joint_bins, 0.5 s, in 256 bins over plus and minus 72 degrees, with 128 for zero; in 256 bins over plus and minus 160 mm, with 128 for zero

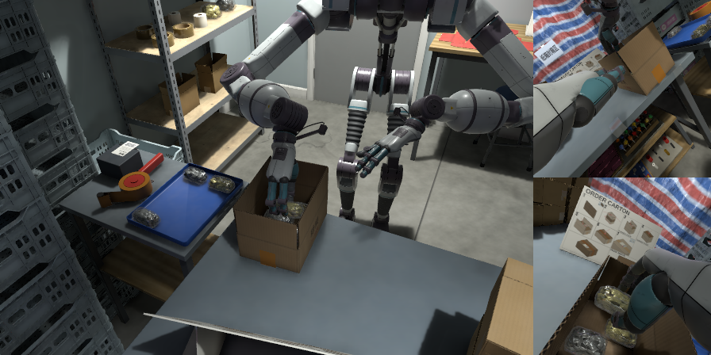R joints 76 40 -51 97 27 -67 55, 877 -194 167, 22 10 -97, 97 -11 20, 39, tips 21 29 153, 30 87 155, 6 89 154. L joints 56 50 -58 132 12 -55 44, 591 49 100, 32 -15 -94, -78 52 -35, 35, tips 72 -128 92, 38 -177 120, 6 -189 126. Torso joints 450. Base. Camera 1673 34 913, -74 -26 -62, -29 96 -5

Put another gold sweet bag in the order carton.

121 122 125 115 119 141 130 87 127 117 130 128 136 129 128 131 129 128 128 128 128 128 128 128 74 128 128 128 128 128 128 128 128 128 128 128 128 128
